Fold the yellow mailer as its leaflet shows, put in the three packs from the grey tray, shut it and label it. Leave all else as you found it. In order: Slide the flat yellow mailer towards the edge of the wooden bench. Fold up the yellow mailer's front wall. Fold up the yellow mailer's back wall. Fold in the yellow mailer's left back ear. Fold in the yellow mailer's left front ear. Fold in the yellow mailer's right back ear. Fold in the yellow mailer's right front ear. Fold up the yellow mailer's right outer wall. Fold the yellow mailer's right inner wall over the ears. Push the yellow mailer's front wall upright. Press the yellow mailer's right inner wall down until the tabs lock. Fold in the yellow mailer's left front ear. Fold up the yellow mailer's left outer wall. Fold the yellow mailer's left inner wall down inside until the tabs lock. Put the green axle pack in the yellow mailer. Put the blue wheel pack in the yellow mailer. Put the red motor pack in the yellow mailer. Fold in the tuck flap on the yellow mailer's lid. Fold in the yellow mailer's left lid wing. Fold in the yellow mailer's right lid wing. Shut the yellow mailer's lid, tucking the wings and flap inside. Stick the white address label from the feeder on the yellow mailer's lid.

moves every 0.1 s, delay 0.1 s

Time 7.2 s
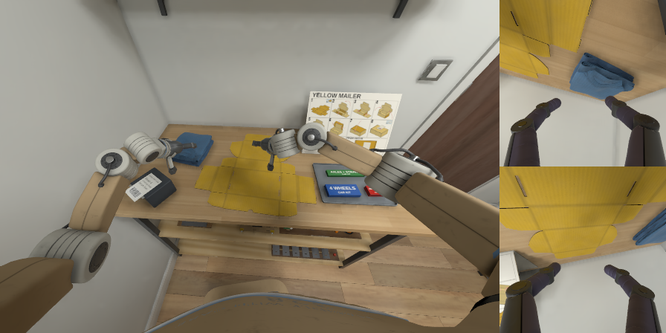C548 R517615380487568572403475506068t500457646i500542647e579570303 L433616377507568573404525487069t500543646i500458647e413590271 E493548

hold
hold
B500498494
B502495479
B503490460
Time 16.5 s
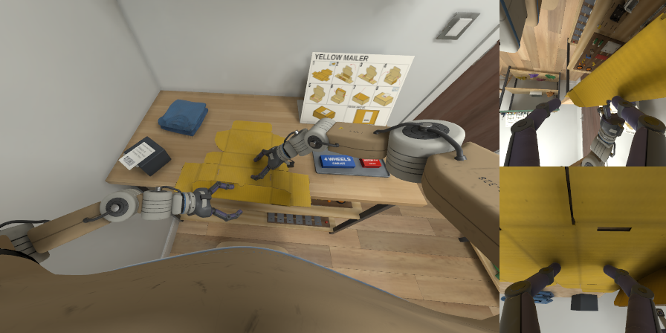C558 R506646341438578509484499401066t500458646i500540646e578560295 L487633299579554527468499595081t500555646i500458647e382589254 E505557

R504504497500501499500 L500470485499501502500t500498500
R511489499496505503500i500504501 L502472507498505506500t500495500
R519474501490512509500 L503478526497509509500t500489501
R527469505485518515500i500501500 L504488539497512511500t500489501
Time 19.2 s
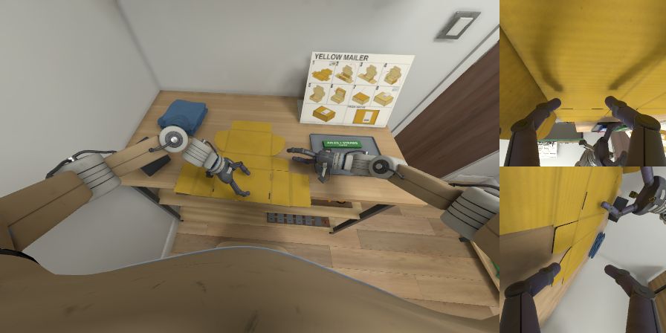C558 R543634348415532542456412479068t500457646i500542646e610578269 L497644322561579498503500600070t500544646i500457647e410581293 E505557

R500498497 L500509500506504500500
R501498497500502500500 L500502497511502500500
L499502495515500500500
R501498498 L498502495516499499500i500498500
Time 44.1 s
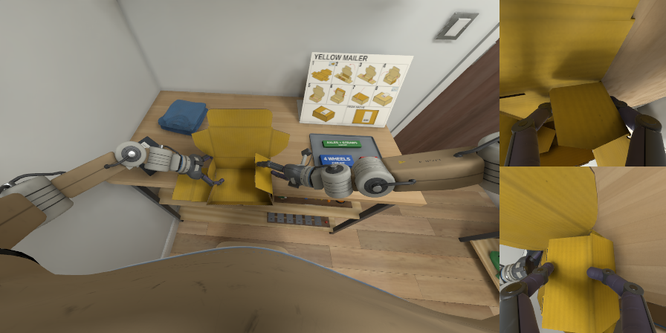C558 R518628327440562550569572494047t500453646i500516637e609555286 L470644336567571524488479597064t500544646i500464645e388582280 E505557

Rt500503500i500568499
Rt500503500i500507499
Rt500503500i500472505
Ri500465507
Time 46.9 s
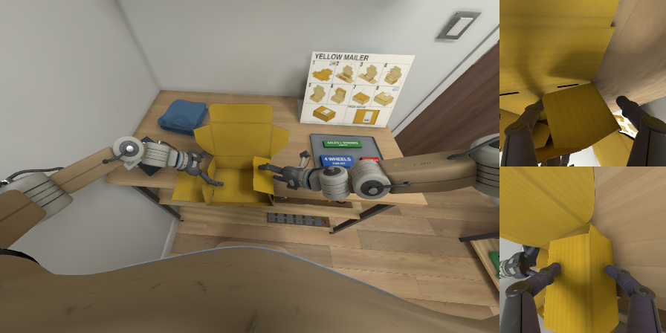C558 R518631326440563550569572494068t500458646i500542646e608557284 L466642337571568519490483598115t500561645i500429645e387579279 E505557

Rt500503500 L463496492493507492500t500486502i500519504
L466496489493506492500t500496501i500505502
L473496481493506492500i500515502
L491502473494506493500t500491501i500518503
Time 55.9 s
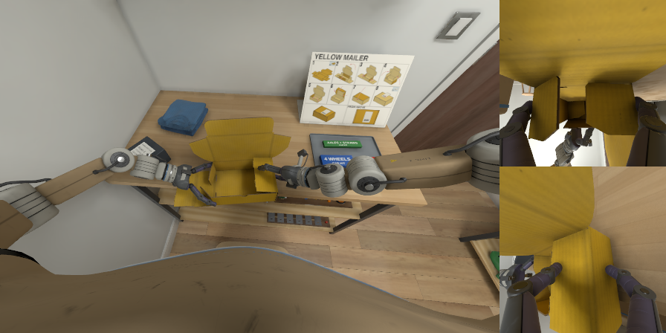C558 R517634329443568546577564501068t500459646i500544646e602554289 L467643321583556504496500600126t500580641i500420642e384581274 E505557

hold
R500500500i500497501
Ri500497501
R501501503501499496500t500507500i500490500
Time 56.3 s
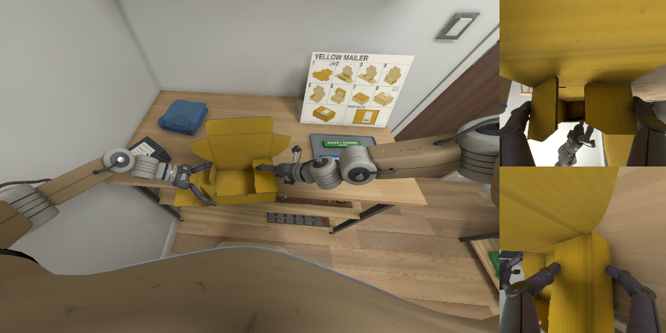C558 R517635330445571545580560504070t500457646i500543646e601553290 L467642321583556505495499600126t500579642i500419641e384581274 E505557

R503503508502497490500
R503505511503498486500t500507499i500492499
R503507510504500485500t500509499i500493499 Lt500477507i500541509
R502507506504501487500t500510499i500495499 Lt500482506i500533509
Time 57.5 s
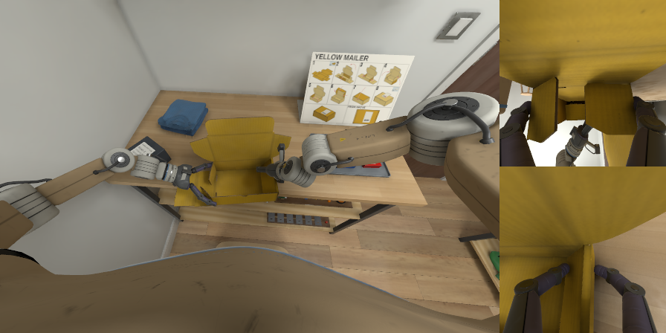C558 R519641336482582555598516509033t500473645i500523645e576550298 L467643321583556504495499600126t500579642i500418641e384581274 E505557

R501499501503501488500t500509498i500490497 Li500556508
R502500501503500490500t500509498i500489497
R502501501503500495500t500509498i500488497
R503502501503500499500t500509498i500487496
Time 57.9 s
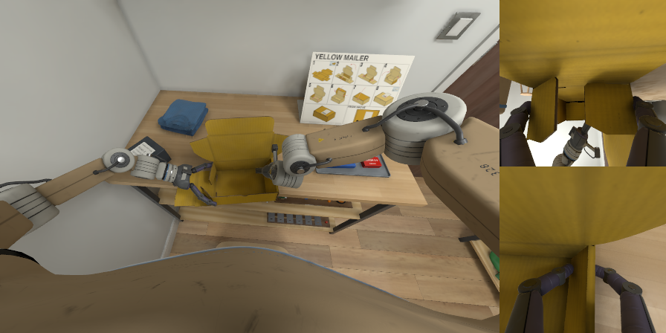C558 R520642336494581558600500509022t500480644i500518644e568551298 L467643321583556505495499600126t500579642i500418641e384581274 E505557

R503502501503500500500t500509498i500486496
R503502501503500500500t500509497i500485495
R502502501503500501500t500510497i500486495
R502502500503500501500t500510497i500485495
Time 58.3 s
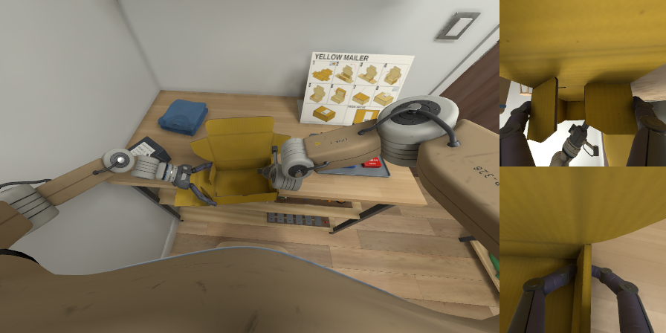C558 R521643337495579561600499509009t500486643i500512643e569552298 L467643322583556505495499600126t500579642i500418641e384581274 E505557

R502502499503500501500i500485495
R502502499503500501500t500511496i500484494
R501502499502500500500t500511496i500484494
R501501499501500500500t500512495i500483493
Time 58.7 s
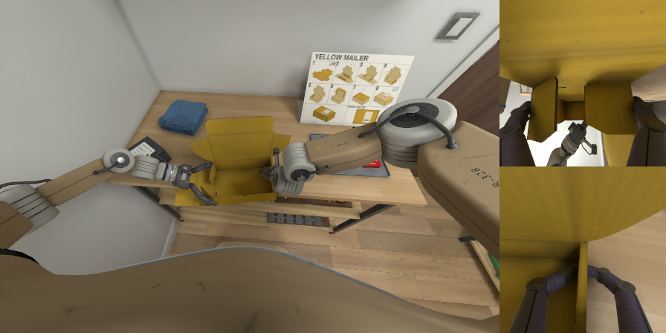C558 R522643338494576565600500509004t500489643i500509642e569553298 L467643322583556505494499600126t500579642i500419641e384581274 E505557

R501499499t500513495i500482493
R501498499t500514494i500480491
Rt500516493i500479490
Rt500517492i500477488
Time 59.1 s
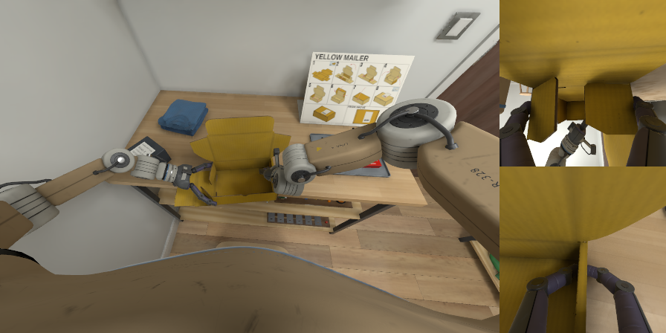C558 R522643337494576565600500509003t500489644i500509643e569553298 L467643322583556505494499600126t500579642i500418641e384581274 E505557

Rt500518491i500476487
Rt500519491i500475487
R502499500501501500500t500519490i500474486 L502503498
R505499500503502500500t500520490i500473485 L505502500500503501500t500467508i500557508
R511498499504503501500t500521489i500472484 L510501502500505501500
R516498498504504501500t500522488i500471483 L515500505501507500500t500470508i500553509
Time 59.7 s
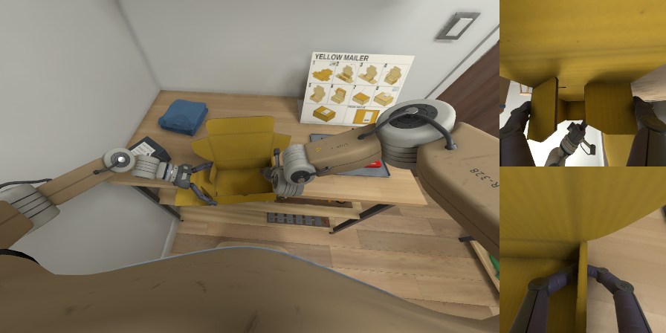C558 R523643337496574567600500507003t500489644i500509643e570553298 L468642322583556504496500600126t500579642i500419641e386581276 E505557

R521498498503506500500i500470482 L519500507501508500500t500477507i500543509
R523498498501507500500t500523487i500469481 L521500509500508501500t500481506i500535509
R524498498501507500500t500524486i500468480 L522500510500508501500t500471508i500548509
R523499498501507500500i500467479 L521500510500508501500t500468508i500552508
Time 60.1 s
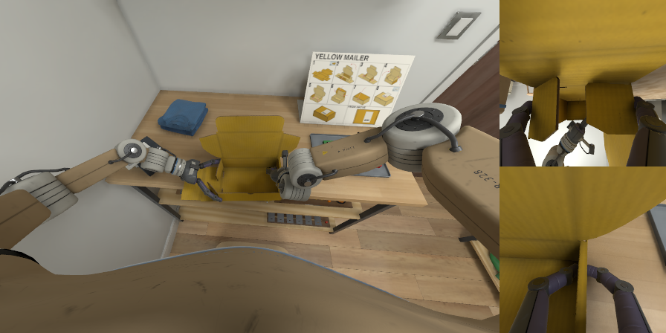C558 R531642337501572569600500499003t500489644i500509643e575555297 L475642326583556497504499600126t500581642i500420641e395581285 E505557

R518499497500506500500t500520489i500474485 L517500507501507500500t500464509i500557508
R512499498500504500500t500514493i500482491 L512500504501505500500i500558507
R507498498500503500500t500511495i500486494 L507500501t500463509
Ri500485494 L504500500500502501500t500464509i500557507
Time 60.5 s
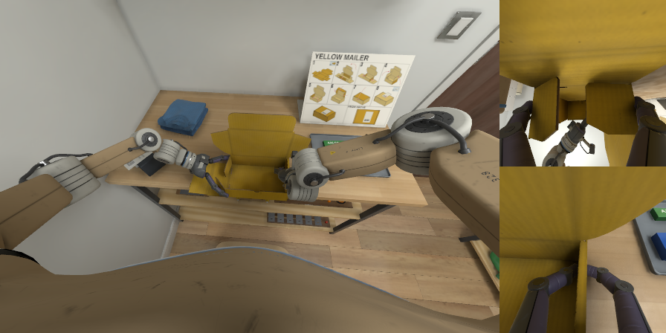C558 R538642336506572569600500492003t500489644i500509644e578556296 L481642329583555491512499599126t500581642i500420642e402579291 E505557

R501499499 Lt500465509i500555507
hold
L501500497t500467509i500553508
Rt500508497i500489496 L503500497501500500500t500484506i500526508
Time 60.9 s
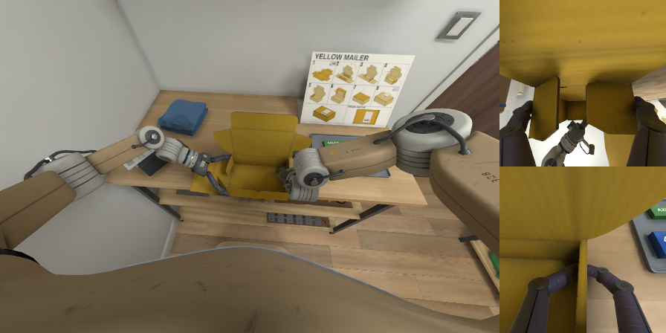C558 R538642336506572569600500491004t500489644i500509644e578556296 L482642330582556490512500599126t500581642i500420642e402579291 E505557

R500499500t500506497i500493497 L508500498501498500500t500499500i500500501
Rt500504498i500495498 L510500498501497500500t500502499i500498499
R499500499t500504498i500493497 L510499498t500504497i500497497
R499501498i500490496 L508499498t500514490i500490493
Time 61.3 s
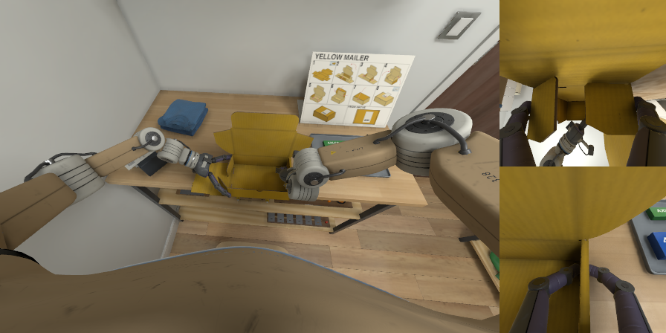C558 R538642337507572569600500491005t500490644i500511645e578556296 L484643329583556493509500600126t500583640i500415640e402580290 E505557

R499501498500500500500t500505499i500489496 Lt500522481i500483488
Rt500505498i500489496 L501498499t500522481i500481487
Rt500506498i500489496 L494497500t500509492i500489493
L483495499t500502498i500496497
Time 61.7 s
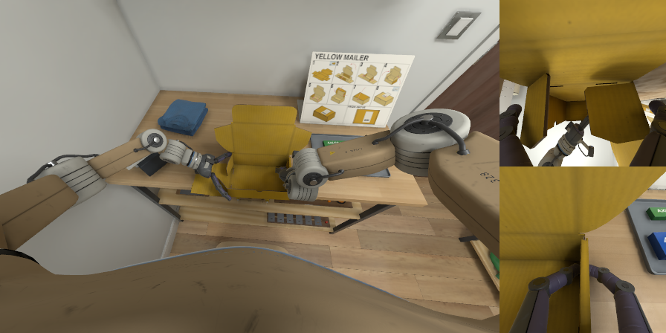C558 R538643337507572569600500490005t500490644i500511645e577556296 L485643329583556493509499600126t500601626i500399630e402580290 E505557

Rt500505498 L472492498t500501500
L466483496t500501499
Ri500490497 L468469493
L477468492i500499499
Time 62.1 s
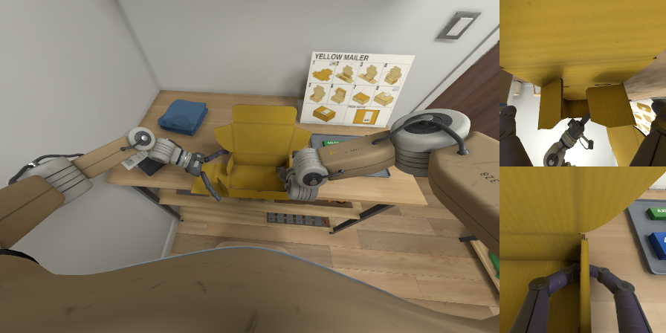C558 R538643337507572569600500490005t500490644i500511645e577556296 L473638329583556493509499600126t500602626i500399629e392576286 E505557

Rt500504498 L490481494
Ri500490496
hold
hold
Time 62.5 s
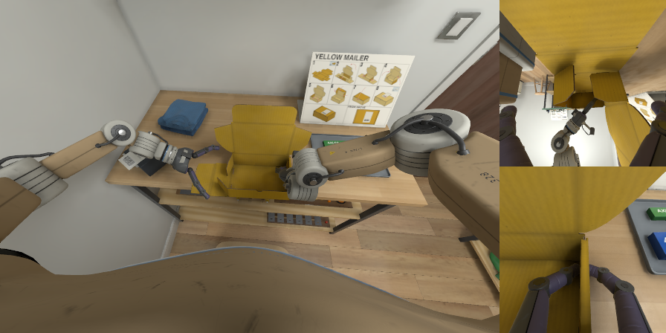C558 R538643337507572569600500490005t500489644i500511645e577556296 L469631327583556493509499600126t500601627i500399629e388574285 E505557

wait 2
Lt500497503i500503502
Lt500489510i500511509
Lt500479516i500521514
Lt500477516i500524515
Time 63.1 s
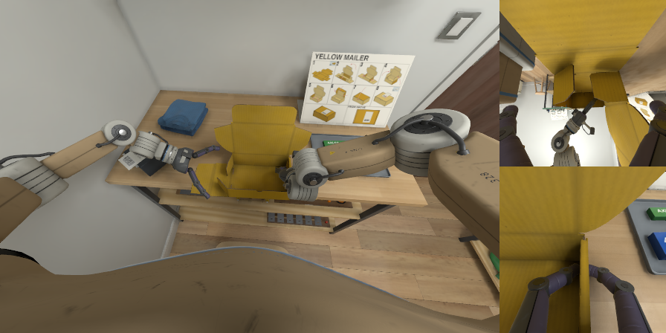C558 R538643337507572569600500490005t500489644i500511645e577556296 L469631327583556493509499600126t500595632i500404634e388574285 E505557

hold
hold
hold
hold
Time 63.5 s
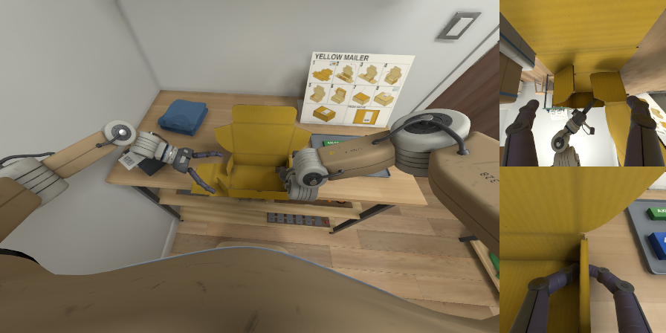C558 R538643337507572569600500490005t500489644i500510645e577556296 L469631327583556493509499600126t500575646i500425646e388574285 E505557

L504488499500498509500t500494500i500507500
L507477499500495518500t500488500i500513500
L509472499500493522500t500488500i500512500
L512474500501494520500t500490500i500511500
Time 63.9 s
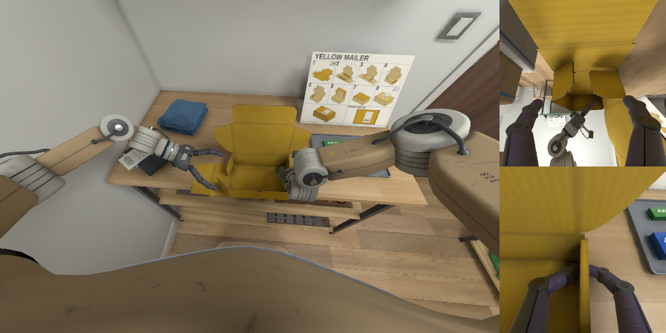C558 R538643337507572569600500490005t500489644i500510645e577556296 L471626327573568497505500600115t500566646i500435647e388571288 E505557

L528484498505501511500t500493500i500511500e520489523
L546494496509509501500t500495500i500511500e527499520
L558501494511514496500t500495500i500504500e534510516
L560502494512515494500t500494500i500504500e539515512
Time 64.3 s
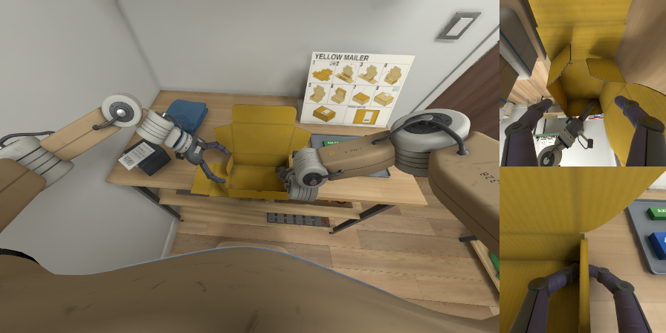C558 R538643337507572569600500490005t500489644i500510645e577556296 L483621327565576500509492599093t500557646i500447647e398570295 E505557

L559502493512515494500i500501500e540514510
L557501493512515494500t500501500i500507500
L558502494512515494500t500499500i500503500
L557503495511513494500t500497500
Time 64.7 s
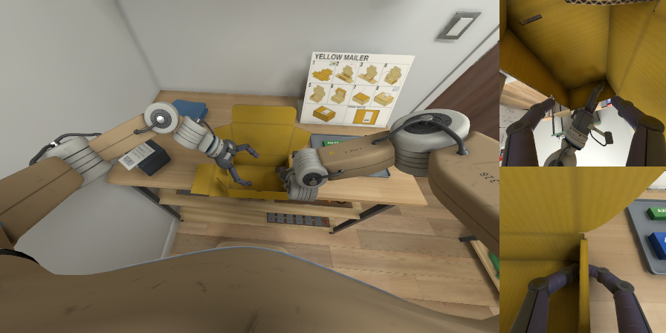C558 R538643337507572569600500490005t500489644i500510645e577556296 L508623324571571497529474592086t500553646i500451647e414574299 E505557

L554511495509510495500t500497500i500503500
L548519496506506497500t500494500i500509500
L530520497t500499500i500502500
L514517498i500497500
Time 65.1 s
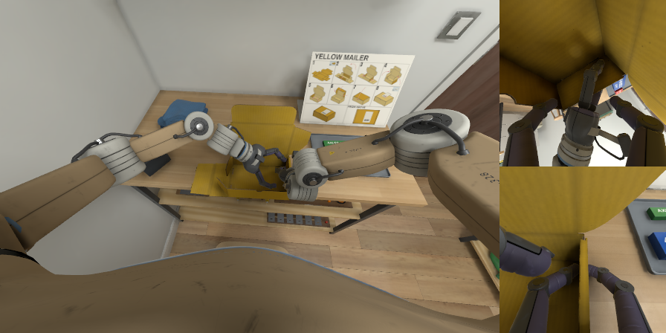C558 R538643337507572569600500490005t500489644i500510645e577556296 L529628323574567495539463584076t500549646i500456647e430576300 E505557

L502512499
R499500498501500500500 L499509499
R500499498505498500500 L499507499
R500498498509497499500 L499507499
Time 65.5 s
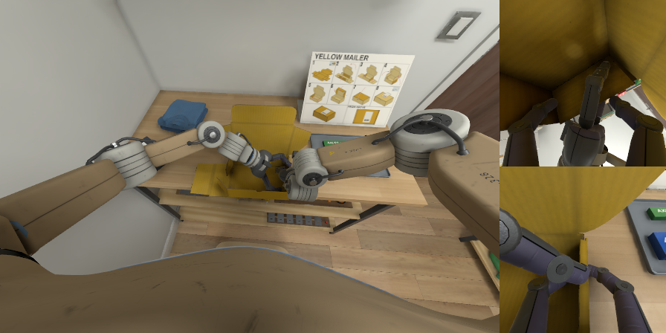C558 R538643337507571570600500491005t500489644i500510644e577557296 L531633323574567495539463584082t500550646i500452647e432578299 E505557

R500497498511497499500 L499507499
R500497498512499499500t500503499i500495498 L499507499
R500498498511500500500t500501500i500498499 Lt500498500
R500500498508500500500i500497499 Li500499500
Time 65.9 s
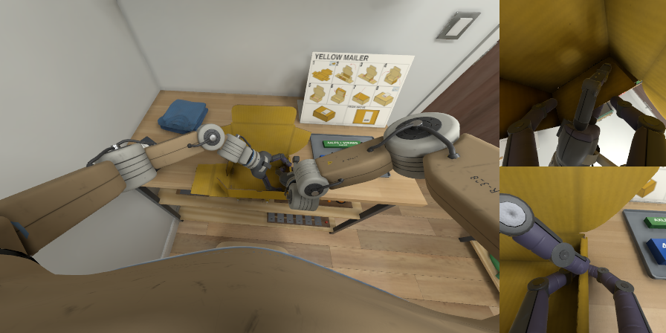C558 R538642337505559580600500493006t500488645i500511645e575560295 L531634323575566496538461584083t500551646i500452647e431579298 E505557

R500503498505500500500t500502499i500495498 L498506499498500502500t500497501
R500505498t500503499i500494498 Lt500496501
Rt500504499i500492497 L499505499
R500506498t500504499i500491497 Lt500495501
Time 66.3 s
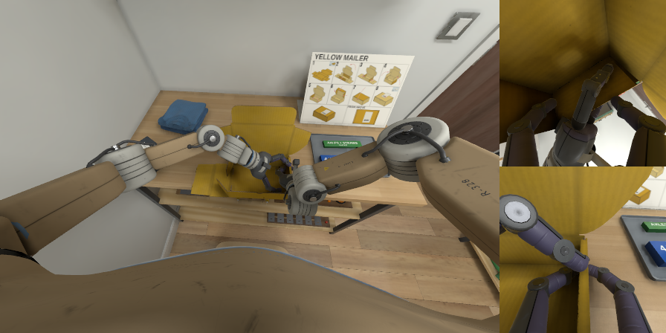C558 R538642338505557582600500493006t500488645i500511645e574560296 L531634323575566497538460583084t500552646i500451647e432579299 E505557

Rt500506498
Lt500494501
hold
Lt500494501
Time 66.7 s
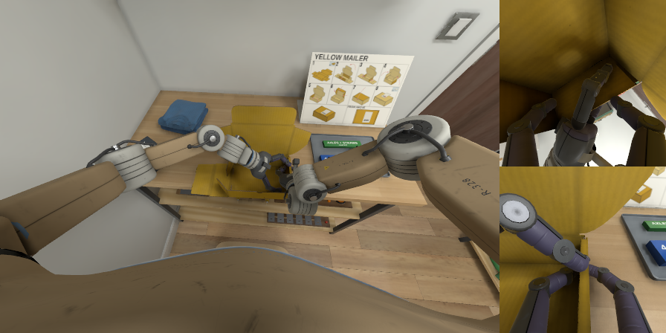C558 R538642338505557582600500494005t500489645i500511645e574559296 L531634324575566497538460584084t500551646i500451647e432579299 E505557

Lt500494501
Lt500493501
hold
L499508498
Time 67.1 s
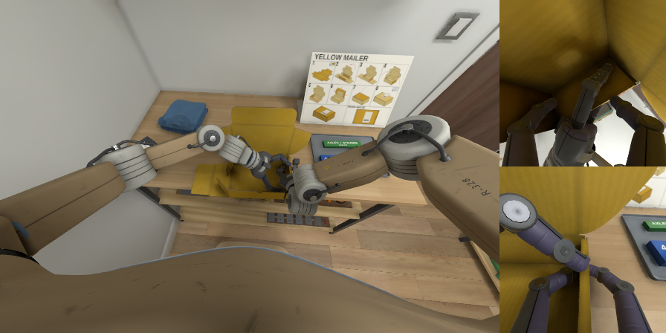C558 R538642338505557582600500494005t500489645i500511645e574559296 L531634324575566497538460584083t500551646i500451647e432579299 E505557

L499510498
L498511498t500493500
Lt500492500
hold
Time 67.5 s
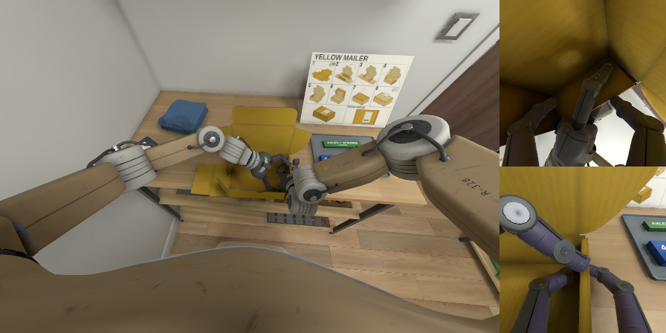C558 R538642338505557582600500494005t500489645i500511645e574559296 L531635324576565497538459583084t500552646i500451647e431579299 E505557

R501505498 L499509499t500491501
Lt500490501
hold
hold
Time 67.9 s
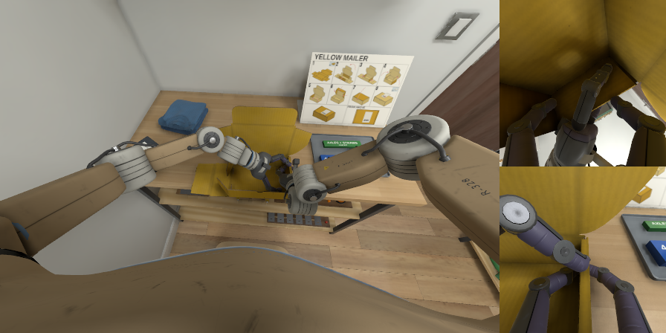C558 R538642338505557582600500494005t500489645i500511645e574559296 L531635324576565498538459583084t500552646i500451647e431579299 E505557

R501501499496500500500t500503499i500495498 L498499499i500504500
R501498501489500500500t500499500i500499500 L495489498t500493500
R501497501491500500500t500498500i500502500 L479479497i500505500
Rt500496500i500505500 L459473495496498502500i500505500
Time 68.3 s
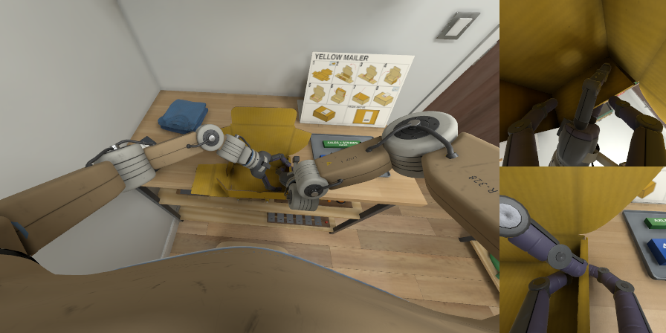C558 R538642338505565576600500494007t500488645i500511645e576556296 L529632323575566496538461584074t500545646i500454647e427577299 E505557

Rt500492500i500509500 L445476497493493503500
Rt500491500i500508501 L440481501489488505500t500504500i500501500
Rt500494500 L441486505486484507500t500493500i500513499
L440488508484481508500t500499500i500501500
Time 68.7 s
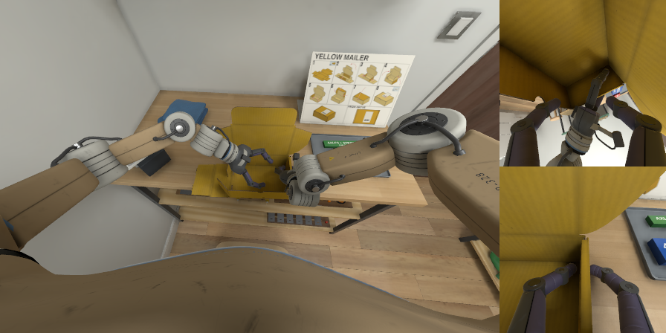C558 R538642337505566575600500494023t500479645i500519646e576556296 L508624323571570498529472591072t500546646i500458647e409574297 E505557

Rt500500501 L440489509483480508500t500491500i500510499
L440491508484481506500t500501500i500494500
L440499508488485499500i500495500
L443511507492489491500
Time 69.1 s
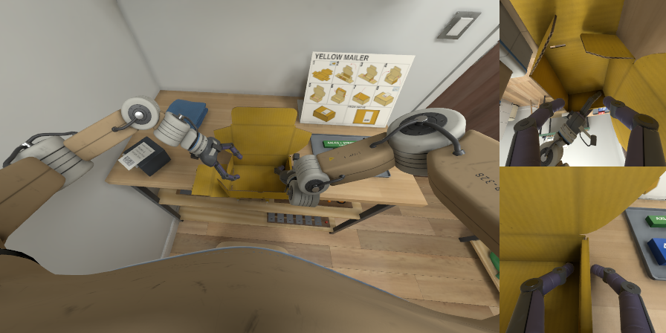C558 R538642337505566575600500494025t500479646i500520646e576556296 L483620327565576501505495600061t500540646i500463646e393570292 E505557

L454529505496493489500
R500498499 L470541502499497492500
L486531500
hold
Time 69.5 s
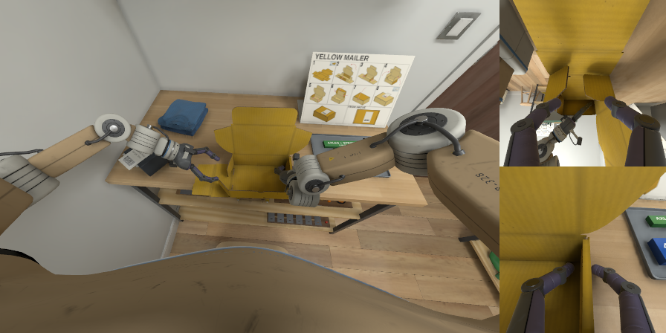C558 R538642337505566575600500494025t500479646i500520646e577556296 L467633330574567503496500600067t500542646i500458647e386574283 E505557

L501500499
hold
hold
hold
R501499498
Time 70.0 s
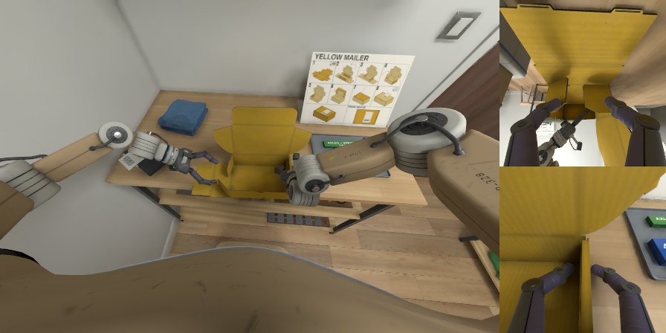C558 R538642337505566575600500494025t500479646i500520646e577556296 L466634330574567503496500600067t500542646i500458647e386574283 E505557

hold
R501498498
hold
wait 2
R503500500494499502500t500488500i500512501
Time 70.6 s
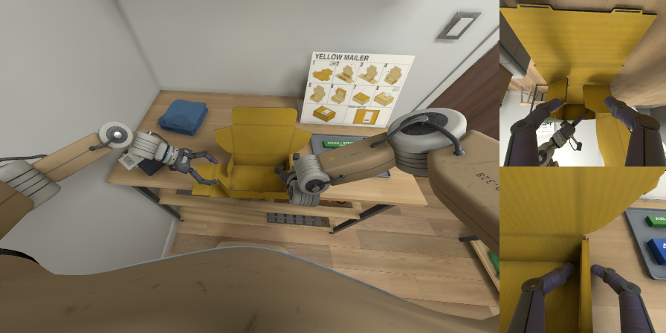C558 R538642337505566575600500494025t500479646i500520646e577556296 L467634330574567503496500600067t500542646i500458647e386574283 E505557

R505499501488497506500t500479500i500522501e520476504
R505490500482496516500i500520500e550471497
R503477498478496526500e571470487
R501459496478497532500e571467479
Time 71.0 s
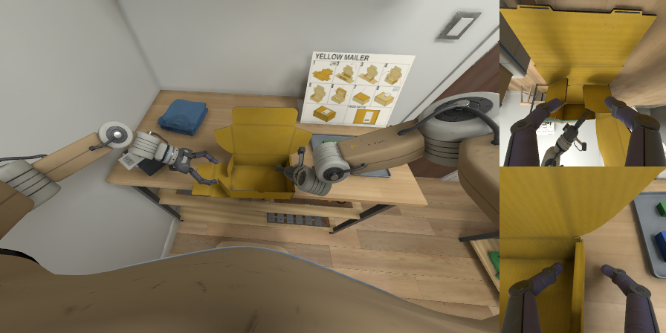C558 R540639337488580559598518495065t500459646i500540647e593546294 L467634330574567503496500600067t500542646i500458647e386574283 E505557

R500450493478500532500e556467477
R494457491478510526500
R488470491477521520500
R484483492476528515500
